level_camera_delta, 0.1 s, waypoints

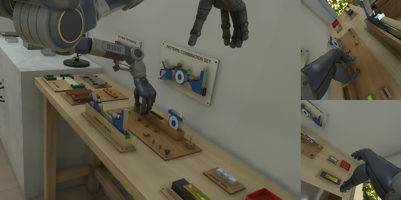R 151 92 680, 0 100 0, 83 0 56, 96, tips 15 -12 123, 21 106 124, 4 106 125, -13 107 122, -28 104 102. L 17 486 1182, 1 100 0, -57 0 82, 25, tips 15 -26 125, 24 -67 125, 6 -67 126, -10 -40 66, -21 -39 60. Base. Camera 534, 4 34 94, 99 -12 0

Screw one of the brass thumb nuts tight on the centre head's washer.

R500500500 L500524501500499500499t500500500i500500501m500500500r500500500l500500500 B500500500
